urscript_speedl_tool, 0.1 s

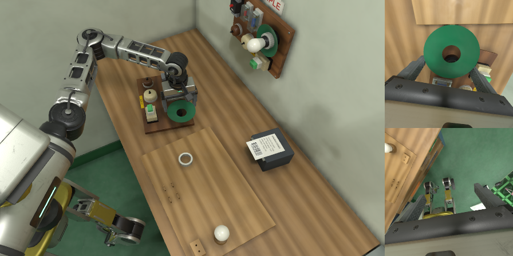R -153 602 -12, 0 100 0, -22 0 -98, 110. L -56 833 684, 0 100 0, -97 0 -23, 101. Base. Camera 933, -1 82 57, 100 1 0

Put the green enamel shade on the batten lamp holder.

speedl(in_tool([0.000, 0.000, 0.000, 0.00, 0.00, 0.00]), a=5) # right
rq_move(0) # right
speedl(in_tool([-0.138, 0.046, 0.003, 0.00, 0.00, 0.00]), a=5) # left
rq_move(44) # left
set_base([0.000, 0.000, 0.00])
